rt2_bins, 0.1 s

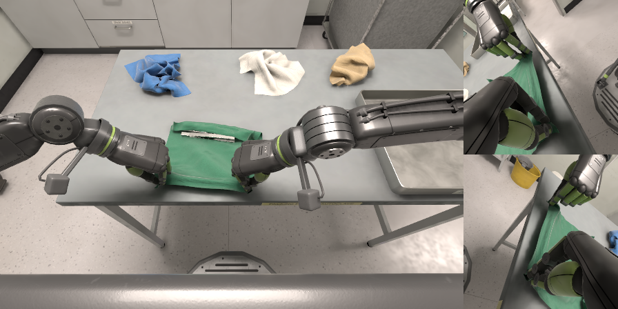R 303 -37 864, 1 0 -100, 18 98 1, 0, tips 15 42 126, 25 47 125, 6 49 126, -10 43 56, -22 42 51. L 311 163 864, 0 -3 -100, 0 100 -3, 0, tips 15 -38 124, 17 -50 125, 6 -45 62, -10 -43 56, -22 -42 51. Base. Head 0 58. Camera 90 1 1328, 53 0 -85, 0 -100 0

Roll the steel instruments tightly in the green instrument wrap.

0 129 128 129 128 128 126 254 128 128 128 128 128 128 128 128 128 128 128 128 128 128 128 129 128 130 128 128 130 255 128 128 128 128 128 128 128 128 128 128 128 128 128 128 128 128 128 128 128 128
